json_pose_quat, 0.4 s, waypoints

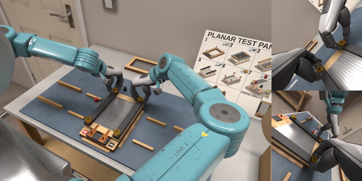R 567 -70 67, 0 0 -100, 10 99 0, 20, tips 15 29 124, 24 64 126, 6 63 125. L 567 54 68, 0 0 -100, -99 13 0, 21, tips 15 -28 124, 24 -64 125, 6 -64 125. Base. Camera 64 -313 614, 66 35 -67, 47 -88 0
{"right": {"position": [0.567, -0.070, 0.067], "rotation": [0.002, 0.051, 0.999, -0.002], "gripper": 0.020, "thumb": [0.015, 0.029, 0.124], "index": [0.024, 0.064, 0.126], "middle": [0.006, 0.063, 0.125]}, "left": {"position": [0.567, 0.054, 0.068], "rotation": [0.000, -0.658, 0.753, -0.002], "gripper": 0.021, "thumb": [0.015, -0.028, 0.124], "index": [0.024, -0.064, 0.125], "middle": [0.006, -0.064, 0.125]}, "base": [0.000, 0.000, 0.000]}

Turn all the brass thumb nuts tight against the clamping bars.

{"right": {"position": [0.567, -0.071, 0.067], "rotation": [0.001, 0.106, 0.994, -0.002], "gripper": 0.001, "thumb": [0.018, 0.059, 0.113], "index": [0.022, 0.049, 0.120], "middle": [0.005, 0.051, 0.119]}, "left": {"position": [0.566, 0.055, 0.068], "rotation": [0.000, -0.613, 0.790, -0.001], "gripper": 0.001, "thumb": [0.018, -0.057, 0.112], "index": [0.022, -0.052, 0.120], "middle": [0.005, -0.052, 0.119]}, "base": [0.000, -0.001, 0.000]}
